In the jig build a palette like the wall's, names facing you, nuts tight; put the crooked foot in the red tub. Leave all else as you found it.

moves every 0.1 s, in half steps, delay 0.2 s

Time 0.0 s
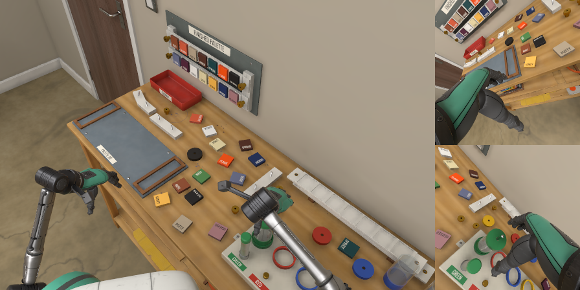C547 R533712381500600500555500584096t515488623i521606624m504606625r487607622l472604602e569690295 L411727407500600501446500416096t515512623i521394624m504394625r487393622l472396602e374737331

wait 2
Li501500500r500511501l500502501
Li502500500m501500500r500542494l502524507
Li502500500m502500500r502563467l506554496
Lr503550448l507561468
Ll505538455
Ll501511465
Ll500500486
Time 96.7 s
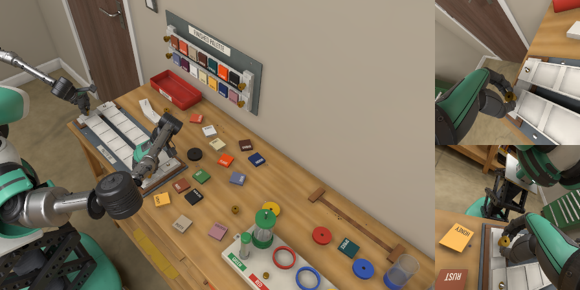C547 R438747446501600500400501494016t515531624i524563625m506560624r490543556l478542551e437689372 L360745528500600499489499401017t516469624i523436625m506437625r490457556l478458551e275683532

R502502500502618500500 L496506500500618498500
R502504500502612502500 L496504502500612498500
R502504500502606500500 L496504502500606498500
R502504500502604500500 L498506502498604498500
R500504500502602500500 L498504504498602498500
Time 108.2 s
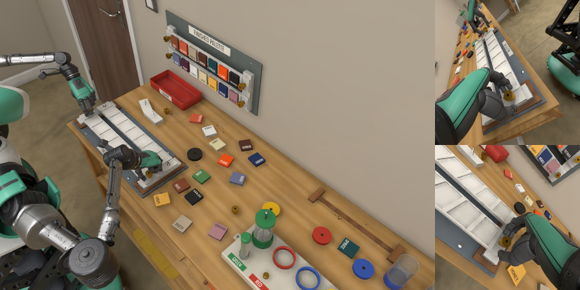C547 R438747445501600499547501588035t515521625i523572625m506572625r490540565l478539560e425702339 L360746529499600500421499561035t515478625i524428626m506428625r490459566l479461559e261697531

R500500504500400502500 L500500498500400500500
R500500504500398502500 L500500498500398500500
R500500504500398502500 L500500498500398500500
R500498502502398500500 L500498498500398500500
R498498502502396500500e535470575 L502500498502396502500
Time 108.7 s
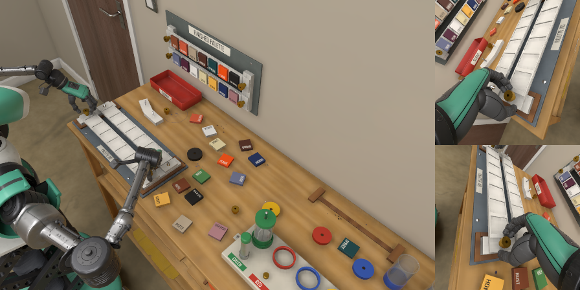C547 R438748446500600499461501592035t515521625i523572625m506572625r490540565l478539560e429699345 L359746529500600499403500477035t515478625i524428626m506428625r490459566l478461560e251704525

R496500502500392500500 L502500498502392502500
R498500502500386500500 L502500500500384502500
R498502500500380500500e528482606 L502500500500380502500e623424534
R498500500500378500500 L504498500502378504500
R496500498498380500500e510478600 L502498502502378504500e638430510
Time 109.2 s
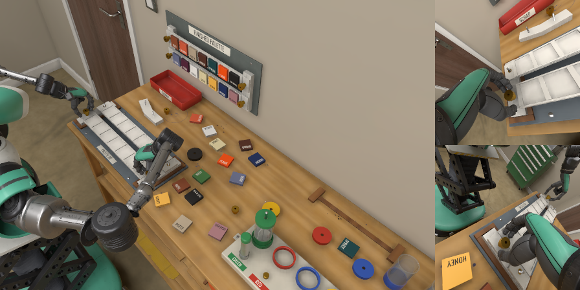C547 R438747446500600501402500519035t515521625i523572625m506572625r490540565l478539560e437693367 L360746528501600498464499407035t515478625i524428626m506428625r490459566l478461560e269692533

R496500498498380498500e501476586 L502498500500378504500
R498500496500378498500t500506500i500495500m500495500 L500498500500376504500t500494500i500507500m500505500e616450486
R498500496500378498500 L500500498500376504500m500510500e600450476
R500500496498400498500t500506500i500495500m500495500 L502496500500400504500t500494500i500507500m500505500e572458475
R502500498498446498500t500505500i500495500m500495500 L502496500500444502500t500495500i499505500m500505500
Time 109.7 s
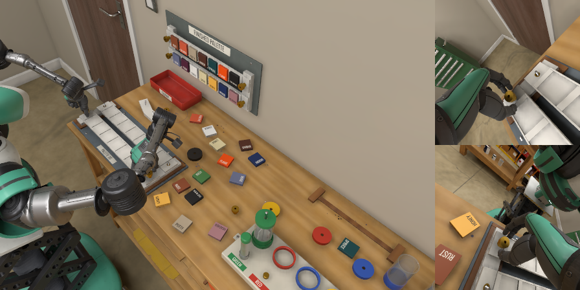C547 R437747446499600501436500423028t515525625i524568626m506568626r490540565l478539560e438689387 L360746528501600500565499424026t515474625i524433626m506433625r490459566l478461560e298677532

Rt500501500i500499500m500499500 Lt500498499i499503499m500501499
R498498498500498498500t501509498i500497499m500497499r500501500l501500499 Lt501491497i499506498m500505498r500500498l501500499
R498500498500522498500t501517495i499493498m500494497r500500497l501500497 L498500498500522500500t502483495i499509497m500508497r500500497l501500497
R500500500500566500500t501517494i499493498e502504480 L498500498500566500500t502480493i499510496m500509496e466496503
R502498500500604500500t502512496i499494498m500497498r500500497l501500497 L498498498500604500500t502480493i498511496r500500497l501500497
